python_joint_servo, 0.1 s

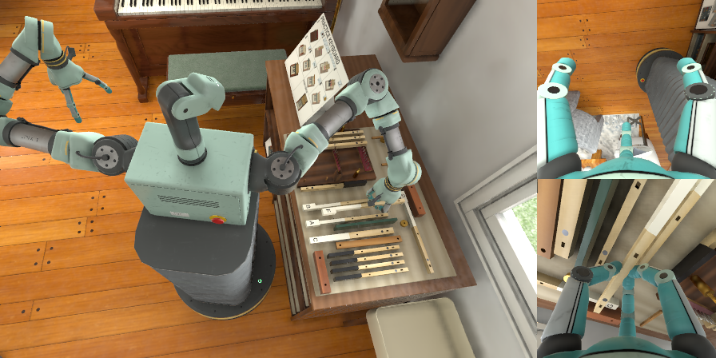R joints 104 33 113 114 74 67 2, 154 -598 64, 0 0 -100, 97 25 0, 6, tips 0 -15 146, 5 7 143, -5 7 143. L joints 130 89 -101 122 -136 152 -76, 289 453 300, 0 0 -100, 64 -76 0, 142, tips 0 82 147, 71 -41 147, -71 -41 147. Torso joints 331. Base. Camera -346 -190 1082, 47 1 -88, 11 -99 5
right.servo_j([1.810, 0.577, 1.980, 1.993, 1.288, 1.172, 0.028])
right.gripper.move(0.006)
right.move_thumb(0.000, -0.015, 0.146)
right.move_index(0.005, 0.007, 0.143)
right.move_middle(-0.005, 0.007, 0.143)
left.servo_j([2.275, 1.555, -1.755, 2.137, -2.373, 2.657, -1.334])
left.gripper.move(0.142)
left.move_thumb(0.000, 0.082, 0.147)
left.move_index(0.071, -0.041, 0.147)
left.move_middle(-0.071, -0.041, 0.147)
torso.move(0.331)
base.move(0.000, 0.000, 0.000)

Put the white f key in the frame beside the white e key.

right.servo_j([1.946, 0.528, 1.823, 2.032, 1.122, 1.220, 0.066])
right.gripper.move(0.019)
right.move_thumb(0.000, 0.011, 0.130)
right.move_index(-0.019, -0.011, 0.121)
right.move_middle(0.017, -0.010, 0.123)
